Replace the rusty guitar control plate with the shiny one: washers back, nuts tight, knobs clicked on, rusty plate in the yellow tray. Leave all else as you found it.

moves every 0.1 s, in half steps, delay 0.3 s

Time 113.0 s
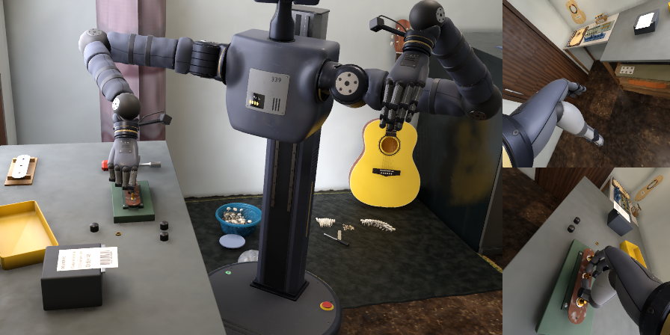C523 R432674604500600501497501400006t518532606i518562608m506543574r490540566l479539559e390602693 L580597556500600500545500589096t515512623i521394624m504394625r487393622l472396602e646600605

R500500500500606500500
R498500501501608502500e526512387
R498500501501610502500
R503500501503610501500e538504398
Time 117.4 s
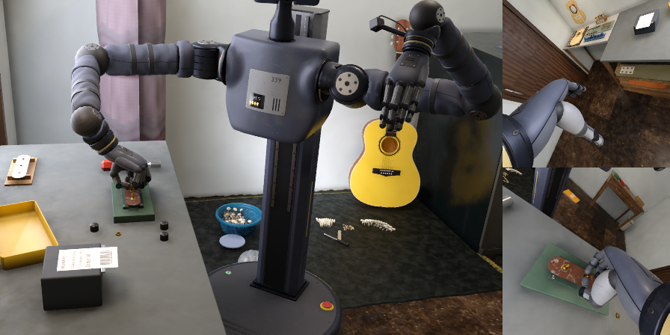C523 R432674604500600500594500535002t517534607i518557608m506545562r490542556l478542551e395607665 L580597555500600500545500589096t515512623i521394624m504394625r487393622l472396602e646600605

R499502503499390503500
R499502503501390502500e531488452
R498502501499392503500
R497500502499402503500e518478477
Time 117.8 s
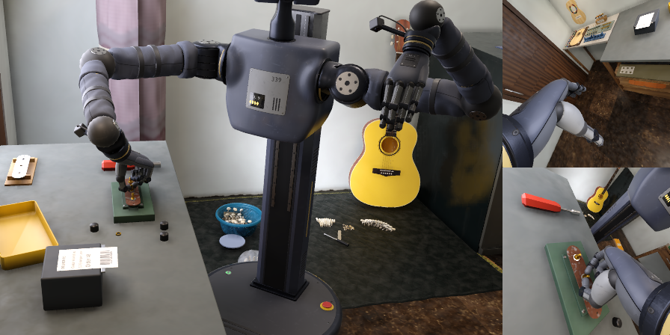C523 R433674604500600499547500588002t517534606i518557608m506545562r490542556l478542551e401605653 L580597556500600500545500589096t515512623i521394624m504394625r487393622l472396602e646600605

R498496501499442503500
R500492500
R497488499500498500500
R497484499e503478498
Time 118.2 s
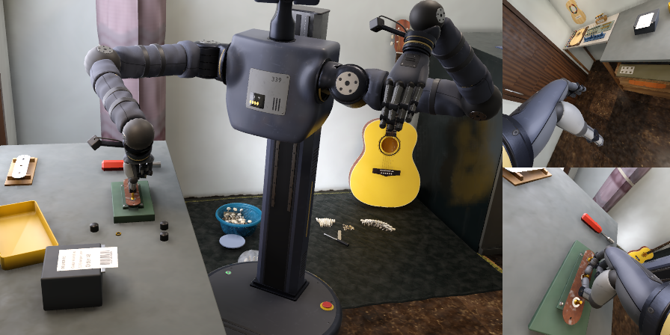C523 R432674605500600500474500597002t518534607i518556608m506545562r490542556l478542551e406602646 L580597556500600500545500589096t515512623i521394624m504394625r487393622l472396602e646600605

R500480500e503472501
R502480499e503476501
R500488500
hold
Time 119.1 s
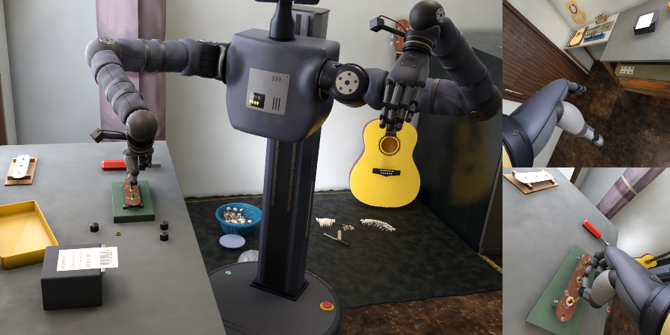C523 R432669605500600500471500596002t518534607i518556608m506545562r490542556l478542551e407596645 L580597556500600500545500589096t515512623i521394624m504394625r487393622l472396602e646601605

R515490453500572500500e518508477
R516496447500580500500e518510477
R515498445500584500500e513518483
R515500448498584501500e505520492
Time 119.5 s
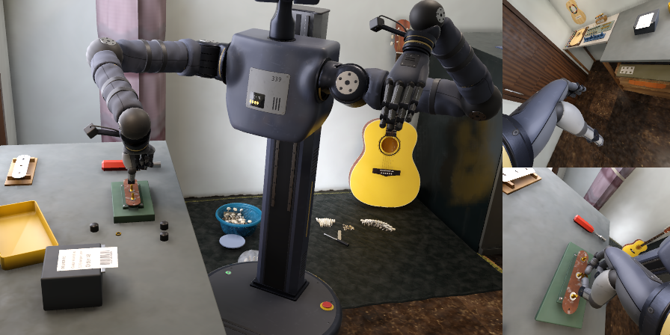C523 R433666600500600500495500600002t518534607i518556608m506545562r490542556l478542551e409597643 L580597556500600500545500589096t515512623i521394624m504394625r487393622l472396602e646601605

R514500451498584501500e498514501
R514500451497584499500e493508507
R515500453499584498500e489504512
R513504454500586500500e482506521
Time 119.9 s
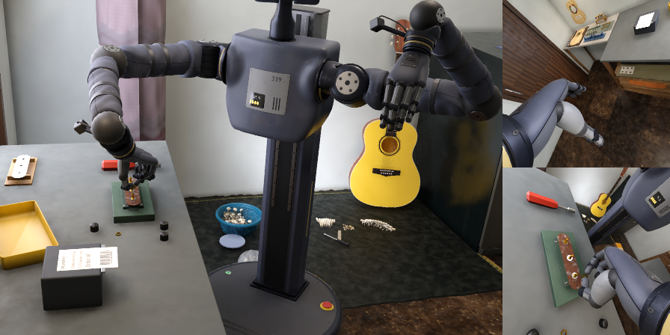C523 R437665587499600500562500578002t518534607i518556608m506545562r490542556l478542551e412601639 L580597555500600500545500589096t515512623i521394624m504394625r487393622l472396602e646601605

R513510454498586501500e478504525
R513522457497584499500e476504529
R510532463497584499500e476500529
R509544473498584501500e475498532
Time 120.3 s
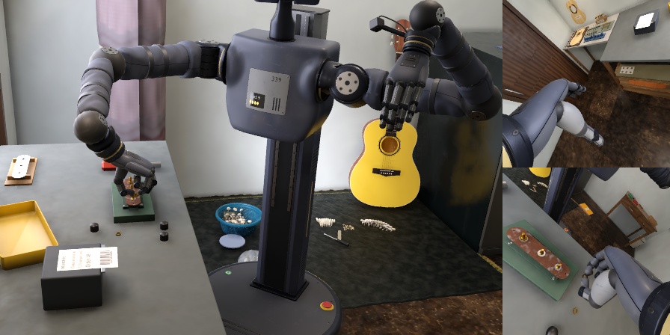C523 R440665577500600501595500532002t518534607i518556608m506545562r490542556l478542551e410602641 L580597555500600500545500589096t515512623i521394624m504394625r487393622l472396602e646601605

R507550481498582501500e476496534
R504552491497572499500e484486524
R501548497497556499500e492484514
R501536502498532501500e495498508
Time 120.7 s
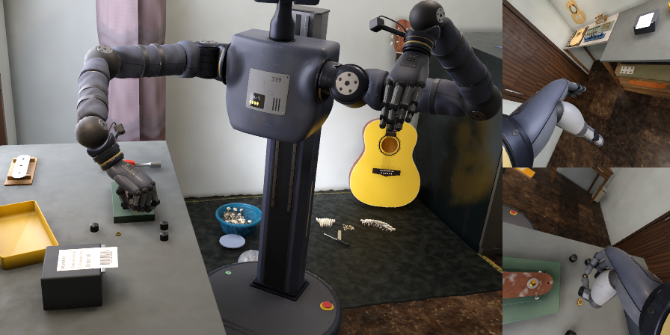C523 R443672569500600501595501468002t518534607i518556608m506545562r490542556l478542551e406602647 L580597555500600500545500589096t515512623i521394624m504394625r487393622l472396602e646600605

R501524502t500507496i501494497r500501500e498506504
R500514500
R501510502
hold
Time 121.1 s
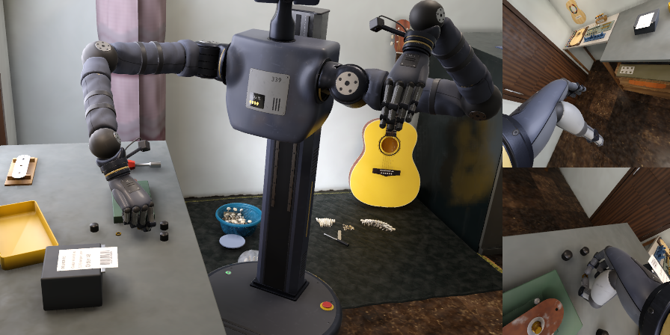C523 R443683567500600501573500431002t518534607i518556608m506545562r490542556l478542551e404601650 L580597556500600500545500589096t515512623i521394624m504394625r487393622l472396602e646600605

hold
hold
hold
Rt500505497i501495498
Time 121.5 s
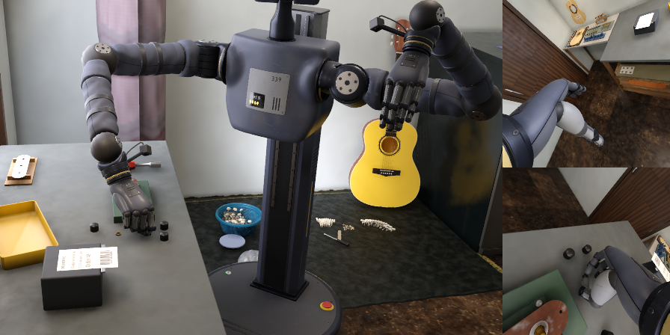C523 R443684567500600500573500431002t517534606i518557608m506545562r490543556l478542550e404601650 L580597556500600500545500589096t515512623i521394624m504394625r487393622l472396602e646601605

Rt500502499i500498499
Rt500499500i500501500
Rt500498500i500502500
Rt500496500i499504500
Rt500496500i499505500
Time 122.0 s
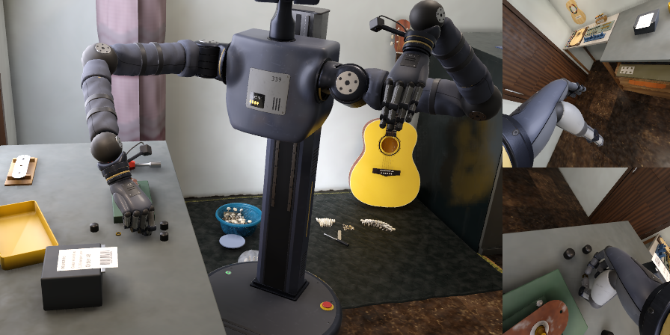C523 R443684567500600500573500432002t517534606i518557608m506545562r490543556l478542550e404601650 L580597556500600500545500589096t515512623i521394624m504394625r487393622l472396602e646601605

Rt500498500
Ri499503500
R499498498
R499490498
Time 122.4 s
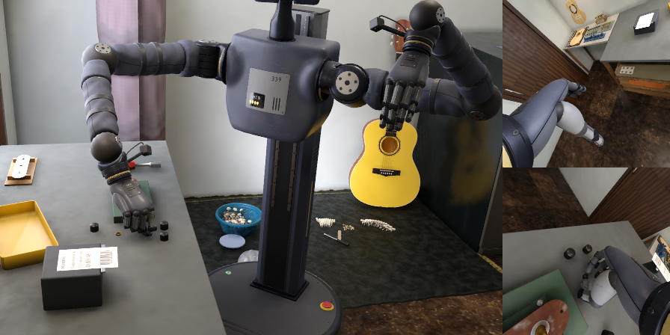C523 R443684568500600500573500432008t517530606i518561608m506545562r490543556l478542550e404601650 L580597556500600500545500589096t515512623i521394624m504394625r487393622l472396602e646601605

R500476500500504500500i500502500m500499503r500499502l500499501
R499460503500526500500t500501500i500501500m500499506r500499504l501498505
R499452506500544500500l500498504e500430519
R498458508498544501500m500500506r500499506l501498506e503436517
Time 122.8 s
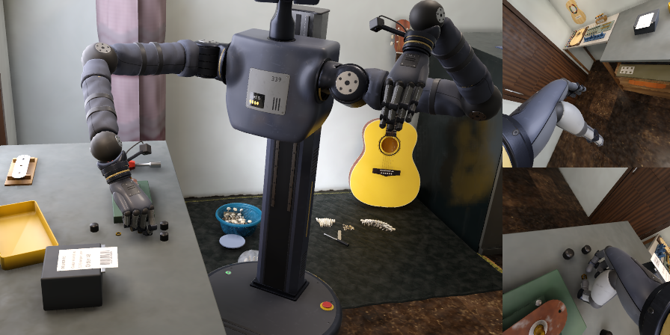C523 R443683567500600500573500431009t517530606i518563608m506545562r490543556l478542550e404601650 L580597555500600500545500589096t515512623i521394624m504394625r487393622l472396602e646601605

R497472511500534500500m500500506e513436509
R497478511502530499500r500499505l501499504e526430496
R499478510500530500500m500500502e539422490
R499478513500530500500i500499500m500500502e541426491
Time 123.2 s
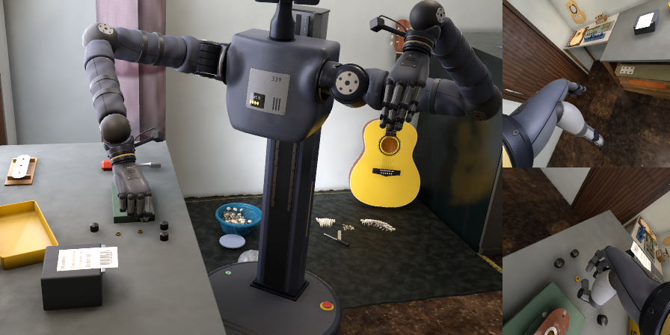C523 R443673569500600500548500412008t517531606i518564608m506544571r490541563l479539557e405585653 L580597556500600500545500589096t515512623i521394624m504394625r487393622l472396602e646600605

R497478514502530499500e526452500
R495484518502530499500e504478514
R492492521500532500500e484500524
R492492521500534500500e471518530
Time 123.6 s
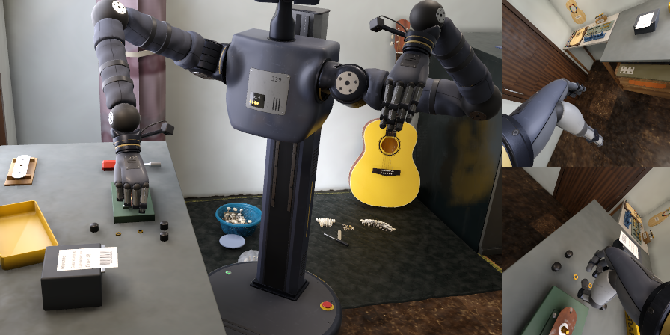C523 R442669571500600500530500405008t517531606i518563608m506544574r490540566l479539559e411572652 L580597555500600500545500589096t515512623i521394624m504394625r487393622l472396602e646600605

R494490520500534500500e467528530
R492490521500534500500e469532526
R489494535500550500500e463548531
R485500552500572500500e460570530
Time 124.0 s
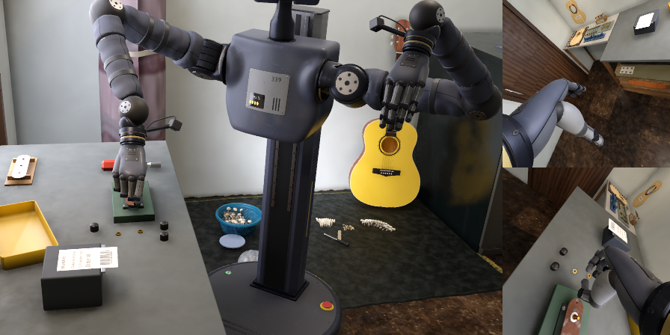C523 R441667576500600500503500400008t517531606i518563608m506544574r490540566l479539559e407573658 L580597556500600500545500589096t515512623i521394624m504394625r487393622l472396602e646600605

R481500559500584500500e474564514
R479500560500588500500e494530494
R482500561503588501500e508504479
R484500562503586501500e512500474
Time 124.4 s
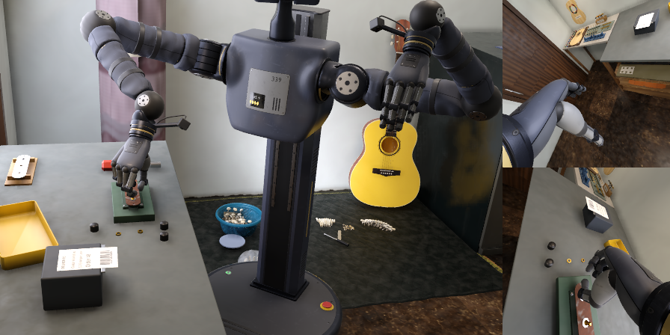C523 R438666587501600500454500411008t517531606i518563608m506544574r490540566l479539559e399585665 L580597556500600500545500589096t515512623i521394624m504394625r487393622l472396602e646600605

R483502563503586501500e512500474
R480502567503586501500e509504478
R480506567503584501500e507502484
R482510568503582501500e504500491
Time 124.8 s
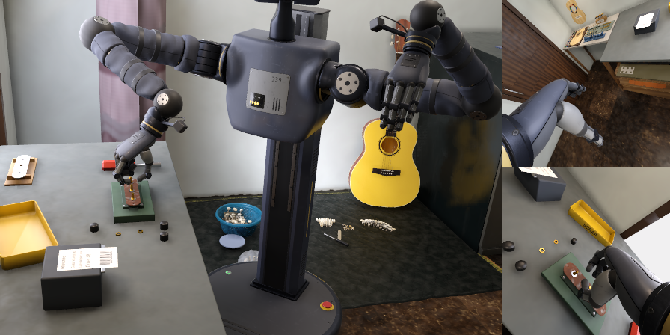C523 R434665598500600499413500451008t517531606i518563608m506544574r490540566l479539559e400586662 L580597555500600500545500589096t515512623i521394624m504394625r487393622l472396602e646600605

R485514555503568501500e501504494
R491520534502546499500
R495516518503526498500
R498506508
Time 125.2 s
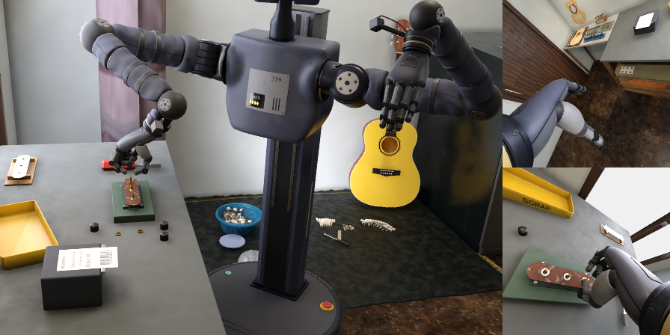C523 R429667614499600499401500516008t517531606i518563608m506544574r490540566l479539559e401587659 L580597556500600500545500589096t515512623i521394624m504394625r487393622l472396602e646600605

R501502502
R500502500500500500500
R500500500
hold
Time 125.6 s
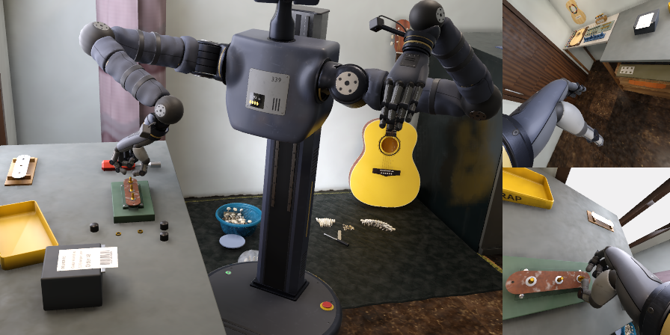C523 R429669616500600500404500527008t517531606i518563608m506544574r490540566l479539559e400589659 L580597555500600500545500589096t515512623i521394624m504394625r487393622l472396602e646600605

hold
R500514500
R500526500
R499524498
R500518500
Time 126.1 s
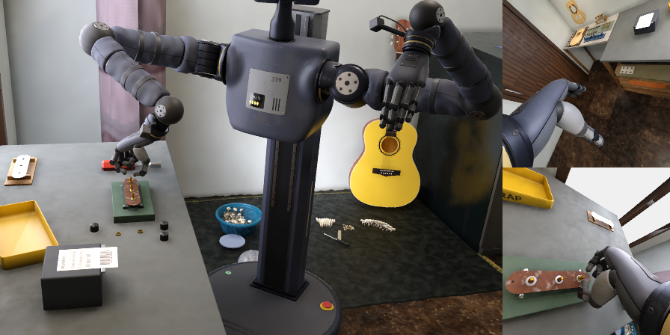C523 R429670616500600500404500527008t517531606i518563608m506544574r490540566l479539559e401590658 L580597556500600500545500589096t515512623i521394624m504394625r487393622l472396602e646600605

R500510500
hold
hold
R500500500500498500500t500504500i500496500
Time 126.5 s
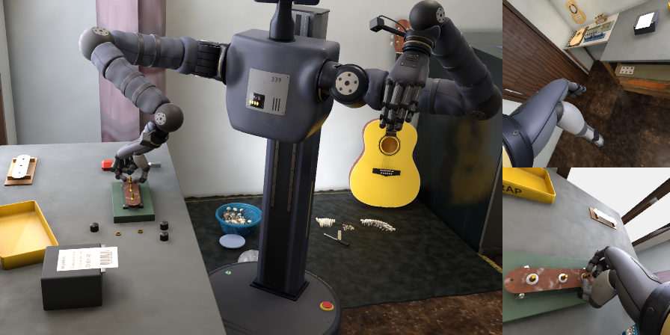C523 R429675616500600500404500527008t517531606i518563608m506544574r490540566l479539559e401592657 L580597556500600500545500589096t515512623i521394624m504394625r487393622l472396602e646600605

Ri500495500
R500500500500496500500t500504500i501495500
R501500502500494500500i501495500
R499500503500490500500t500497500i501495500
R498500501500482500500t500498499i500499499
